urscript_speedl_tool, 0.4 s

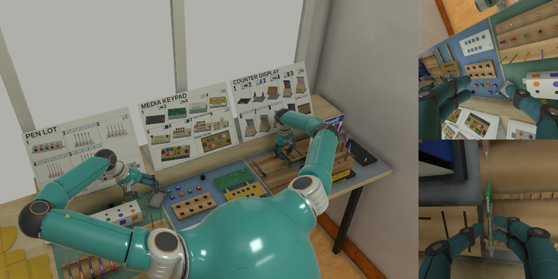R 361 1213 1387, 15 99 7, -88 17 -44, 14, tips 0 -16 146, 12 15 146, -12 15 147. L -223 1025 966, 44 86 23, -88 47 -7, 50, tips 0 34 145, 12 -33 147, -12 -32 146. Base. Camera 1259, 0 63 78, 100 0 0

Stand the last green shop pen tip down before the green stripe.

speedl(in_tool([0.000, 0.009, 0.052, 0.00, 0.00, 0.00]), a=5) # right
rq_move(227) # right
set_thumb([0.000, 0.000, 0.000]) # right
set_index([0.000, 0.000, 0.000]) # right
set_middle([0.000, 0.000, 0.000]) # right
speedl(in_tool([0.000, 0.000, 0.000, 0.00, 0.00, 0.00]), a=5) # left
rq_move(154) # left
set_thumb([0.000, 0.000, 0.000]) # left
set_index([0.000, 0.000, 0.000]) # left
set_middle([0.000, 0.000, 0.000]) # left
set_base([0.000, 0.000, 0.000])
